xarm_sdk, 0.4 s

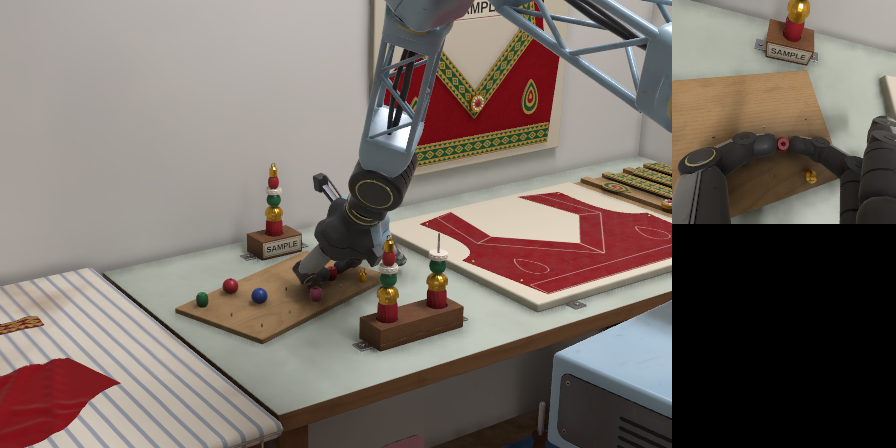R 953 -212 19, 61 -17 -78, -8 -98 15, 13, tips 0 -21 157, 30 116 164, 0 16 159, -30 119 162. Camera -307 873 696, 71 -62 -34, -66 -76 0
arm.set_servo_cartesian([952.7, -212.0, 18.7, 168.9, -37.7, 1.9])
arm.set_gripper_position(73)
arm.move_thumb(0.0, -20.8, 157.2)
arm.move_index(30.3, 116.2, 164.3)
arm.move_middle(0.0, 15.6, 159.1)
arm.move_ring(-30.3, 118.5, 162.1)

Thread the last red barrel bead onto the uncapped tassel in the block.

arm.set_servo_cartesian([952.0, -212.3, 33.1, 168.9, -37.7, 1.9])
arm.set_gripper_position(0)
arm.move_thumb(0.0, -18.7, 156.5)
arm.move_index(30.3, 113.3, 166.8)
arm.move_middle(0.0, 12.0, 158.6)
arm.move_ring(-30.3, 106.1, 170.3)
